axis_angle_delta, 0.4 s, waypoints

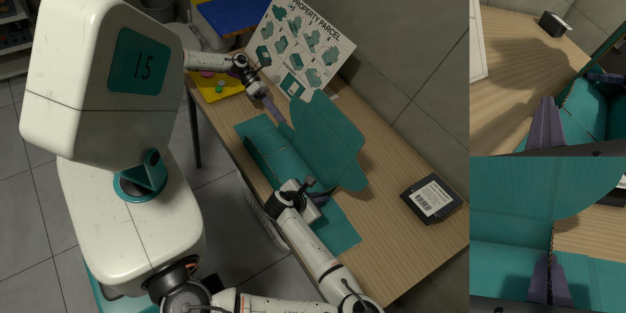R 546 -127 28, 78 -1 -62, -1 -100 0, 3. L 594 178 46, 23 -87 -43, -61 -47 64, 0. Base. Camera 73 -311 891, 30 44 -85, 87 -49 5

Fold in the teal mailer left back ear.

right position: 0.0 0.0 0.0; rotation: -0.28 -0.96 -0.02 0.4; gripper: 0.0
left position: -4.8 -4.3 -0.1; rotation: -0.11 -0.27 -0.96 0.2
base: 0.0 0.0 0.0
